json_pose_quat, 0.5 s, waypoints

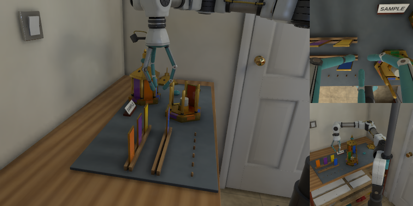R 542 -374 178, -3 3 -100, -94 -35 2, 34, tips 0 -23 199, 20 11 199, -20 12 199. Base. Camera 915 326 441, -42 -82 -38, -89 45 2
{"arm": {"position": [0.542, -0.374, 0.178], "rotation": [0.003, -0.822, 0.569, 0.018], "gripper": 0.034, "thumb": [0.000, -0.023, 0.199], "index": [0.020, 0.011, 0.199], "middle": [-0.020, 0.012, 0.199]}, "base": [0.000, 0.000, 0.000]}

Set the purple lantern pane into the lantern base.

{"arm": {"position": [0.657, -0.282, 0.147], "rotation": [0.000, -0.825, 0.565, 0.000], "gripper": 0.033, "middle": [-0.021, 0.012, 0.199]}}
